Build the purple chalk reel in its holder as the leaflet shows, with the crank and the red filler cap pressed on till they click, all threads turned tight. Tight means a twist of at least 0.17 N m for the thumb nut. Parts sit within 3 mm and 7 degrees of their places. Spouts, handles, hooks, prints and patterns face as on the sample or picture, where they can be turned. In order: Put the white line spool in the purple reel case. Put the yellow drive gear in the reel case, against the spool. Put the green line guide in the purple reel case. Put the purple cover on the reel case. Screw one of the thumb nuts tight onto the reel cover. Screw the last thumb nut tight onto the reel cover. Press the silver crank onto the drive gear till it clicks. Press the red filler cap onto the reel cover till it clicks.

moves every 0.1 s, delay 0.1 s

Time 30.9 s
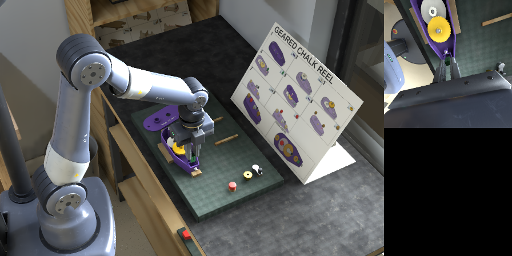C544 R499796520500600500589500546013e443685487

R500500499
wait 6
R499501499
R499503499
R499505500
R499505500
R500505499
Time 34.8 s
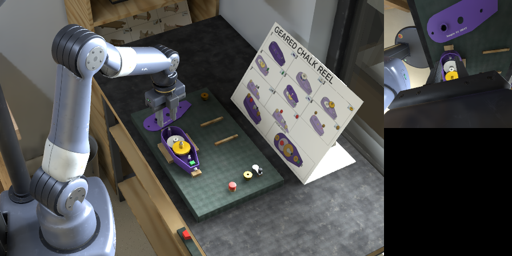C544 R478795558500600499578500562035e438688502

R478520536500495500500
R486519521501497501500
R494516508
R499509501501499500500
hold
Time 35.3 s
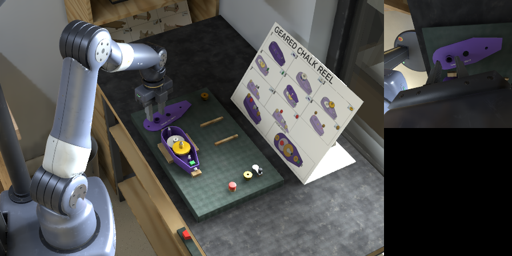C544 R472804569500600500575500567035e440692512

hold
hold
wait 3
R501505499
R501509499500501500500
R501511499
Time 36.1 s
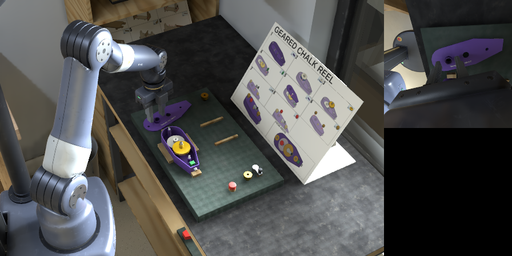C544 R472806569500600500575500566035e440693513

R501509499500500500476
hold
hold
hold
hold
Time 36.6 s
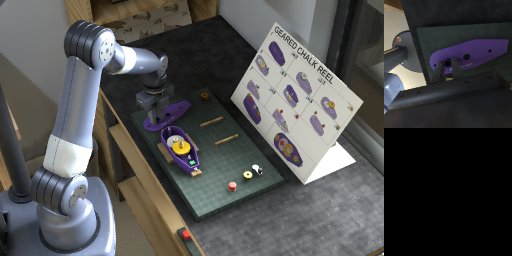C544 R472808569500600500575500566019e441694515

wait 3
R500493499
R500486498501501500500
R501481496501507500500
R504480493500515500500
R506482490499526500500
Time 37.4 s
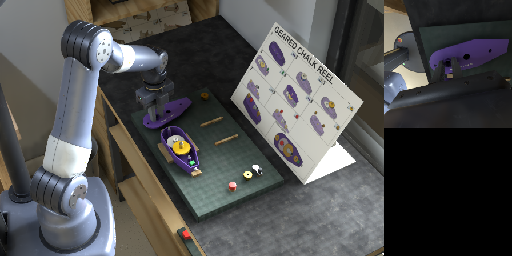C544 R473802568500600500580500560019e439691510

R508484487500535500500
R509486484500540500500
R510488482500542500500
R510491482499542500500
R511494481499542500500
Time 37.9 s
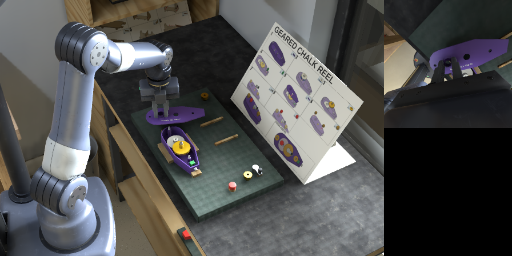C544 R477795561500600500600500496019e439688503

R512495481500542500500
R511496481500541500500
R511499480500541500500
R511501481500539500500
R510502483500531500500
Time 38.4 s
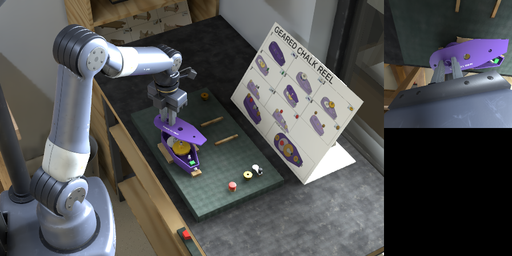C544 R483794550499600499568500427019e439686498

R508503486500520500500
R504502492500510500500
hold
hold
hold
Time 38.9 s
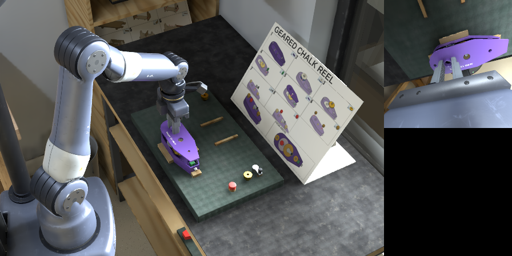C544 R486795546499600499547500412019e440686497

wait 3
R500500498
R500502498500501500500
R500503498
R500504499
R500504499
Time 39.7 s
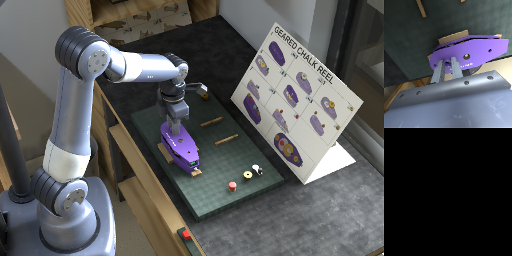C544 R486796546499600499546500411019e441686497

R500504499
R500504499
R500505499
R500505499
R500504499
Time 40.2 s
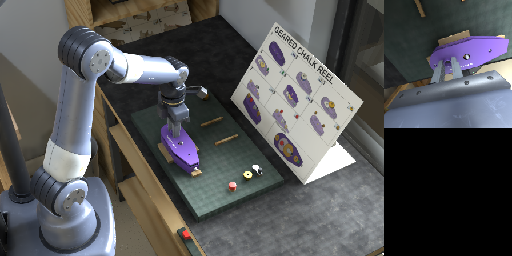C544 R486799546499600499546500411019e442687499

R500504499
R499504499
R499503499
R500501499
hold
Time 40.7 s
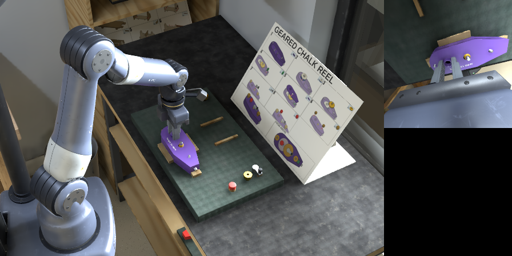C544 R486801546499600499546500411019e443688499

hold
R500500499500500500510
R500500499500500500508
hold
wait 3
R500494500
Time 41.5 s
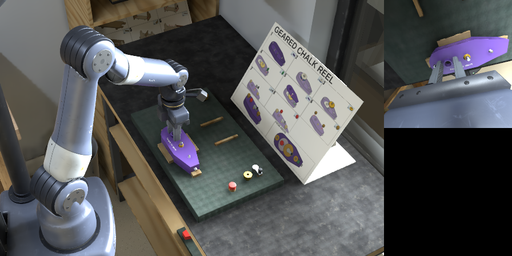C544 R486801546499600499546500411027e443688500

R501489503500499500500
R506487514500493500500
R512489525500486500500
R515492533500474500500
R516495536500464500511
